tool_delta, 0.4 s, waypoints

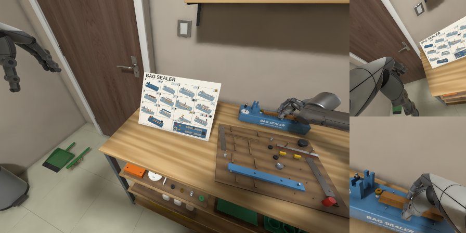R 596 496 607, -20 95 24, 46 -13 88, 4, tips 17 36 122, 20 65 125, 7 48 67, -11 46 60. L -374 157 356, 0 100 0, -6 0 -100, 104, tips 9 10 133, 25 -112 135, 6 -113 135, -11 -113 131. Base. Camera 571, 0 65 76, 100 0 0

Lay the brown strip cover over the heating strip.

R498499507500500500496t502507498i501492495m500500500r500499501 L500500500 B500500500
